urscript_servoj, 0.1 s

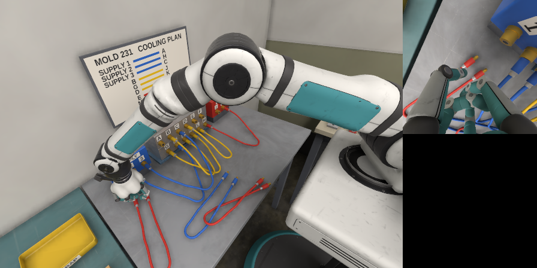R joints -36 62 69 -10 45 152, 633 376 70, 14 -5 -99, -33 -94 0, 28, tips 0 -22 147, -15 4 119, 13 18 147, -13 18 147, 21 7 91. Torso joints 774. Base. Camera 140 459 678, 57 -53 -63, -73 -68 -9
servoj([-0.6252, 1.0736, 1.2083, -0.1767, 0.7814, 2.6558])
rq_move(209)
set_thumb([0.000, -0.022, 0.147])
set_index([-0.015, 0.004, 0.119])
set_middle([0.013, 0.018, 0.147])
set_ring([-0.013, 0.018, 0.147])
set_little([0.021, 0.007, 0.091])
set_torso([0.774])
set_base([0.000, 0.000, 0.0000])

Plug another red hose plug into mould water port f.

servoj([-0.6260, 1.0892, 1.1911, -0.1766, 0.7832, 2.6560])
set_thumb([0.000, -0.021, 0.146])
set_index([-0.016, 0.005, 0.116])
set_little([0.020, 0.006, 0.094])
set_base([0.000, 0.000, 0.0001])
